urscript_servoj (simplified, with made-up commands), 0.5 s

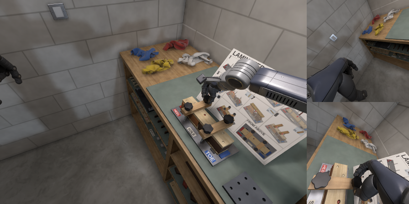R joints 53 96 -96 94 68 -56 50, 575 -236 143, 1 0 -100, 100 0 1, 29, tips 9 23 123, 25 64 125, 7 70 127, -10 43 56, -22 42 51. L joints 89 97 -49 103 95 -92 18, 403 384 341, 0 0 -100, -100 0 0, 44, tips 15 -6 124, 15 -87 125, 6 -44 74, -10 -40 66, -21 -39 59. Torso joints 591. Base. Head 0 46. Camera 114 3 593, 69 0 -72, 0 -100 0
right: servoj([0.9319, 1.6816, -1.6790, 1.6452, 1.1819, -0.9806, 0.8750])
right: rq_move(178)
right: set_thumb([0.009, 0.023, 0.123])
right: set_index([0.025, 0.064, 0.125])
right: set_middle([0.007, 0.070, 0.127])
right: set_ring([-0.010, 0.043, 0.056])
right: set_little([-0.022, 0.042, 0.051])
left: servoj([1.5563, 1.6848, -0.8567, 1.8025, 1.6658, -1.6094, 0.3166])
left: rq_move(137)
left: set_thumb([0.015, -0.006, 0.124])
left: set_index([0.015, -0.087, 0.125])
left: set_middle([0.006, -0.044, 0.074])
left: set_ring([-0.010, -0.040, 0.066])
left: set_little([-0.021, -0.039, 0.059])
set_torso([0.591])
set_base([0.000, 0.000, 0.0000])
set_head([-0.0013, 0.8021])

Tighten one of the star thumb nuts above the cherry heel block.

right: servoj([0.9018, 1.7351, -1.6590, 1.6530, 1.1727, -1.0797, 1.0342])
right: rq_move(120)
right: set_thumb([0.014, 0.014, 0.124])
right: set_index([0.024, 0.080, 0.125])
right: set_middle([0.007, 0.080, 0.126])
right: set_ring([-0.010, 0.042, 0.061])
right: set_little([-0.021, 0.040, 0.056])
left: servoj([1.5562, 1.6845, -0.8572, 1.8019, 1.6653, -1.6091, 0.3158])
left: set_index([0.015, -0.087, 0.126])
left: set_ring([-0.010, -0.040, 0.065])
set_base([0.000, 0.000, -0.0009])
